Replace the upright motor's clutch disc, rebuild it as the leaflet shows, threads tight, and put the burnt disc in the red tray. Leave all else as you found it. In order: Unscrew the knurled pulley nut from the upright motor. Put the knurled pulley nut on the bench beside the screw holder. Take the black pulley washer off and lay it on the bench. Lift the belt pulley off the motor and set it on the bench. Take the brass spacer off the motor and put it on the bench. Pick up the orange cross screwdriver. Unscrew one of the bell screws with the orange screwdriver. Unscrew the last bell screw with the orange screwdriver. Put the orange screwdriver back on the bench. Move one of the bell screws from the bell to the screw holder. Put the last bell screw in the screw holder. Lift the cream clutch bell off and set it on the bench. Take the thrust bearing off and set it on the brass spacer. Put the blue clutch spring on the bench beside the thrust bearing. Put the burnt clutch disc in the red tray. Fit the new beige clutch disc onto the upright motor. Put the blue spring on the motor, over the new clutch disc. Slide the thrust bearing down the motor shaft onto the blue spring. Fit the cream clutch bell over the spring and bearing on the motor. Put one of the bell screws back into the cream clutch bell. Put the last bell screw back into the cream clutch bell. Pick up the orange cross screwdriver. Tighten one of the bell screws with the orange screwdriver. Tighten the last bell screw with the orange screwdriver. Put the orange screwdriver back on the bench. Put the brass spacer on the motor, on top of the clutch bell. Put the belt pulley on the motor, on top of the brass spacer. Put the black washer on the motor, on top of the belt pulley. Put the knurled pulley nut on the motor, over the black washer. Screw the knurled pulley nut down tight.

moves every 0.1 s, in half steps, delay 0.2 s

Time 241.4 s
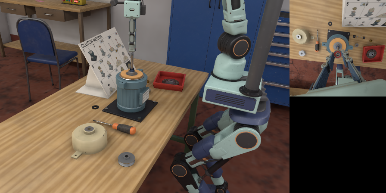C527 R487574511500600500503500600029e572484514

R500520500
R500524500
R500526500
hold
R500516500
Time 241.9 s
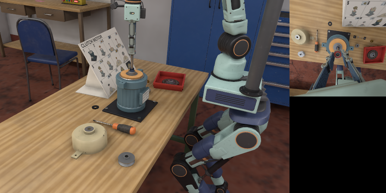C527 R487577511499600500503500600029e571484513

hold
hold
R500512500499500498511
hold
hold
